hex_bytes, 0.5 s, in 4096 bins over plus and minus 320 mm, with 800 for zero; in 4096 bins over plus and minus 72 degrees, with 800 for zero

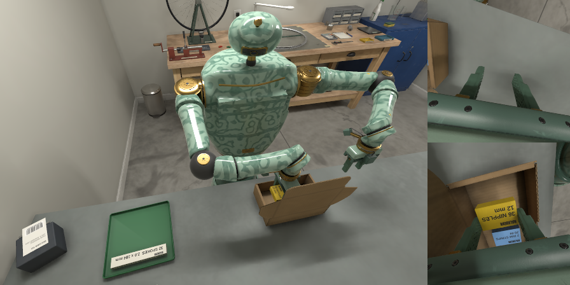R 244 711 412, -1 100 0, -19 0 98, 61. L 556 683 506, 4 100 0, 98 -4 22, 51. Base. Camera 824, -2 72 70, 100 3 0

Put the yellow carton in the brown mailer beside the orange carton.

7FA80692580080080D7FD80080080080080080089E800800800
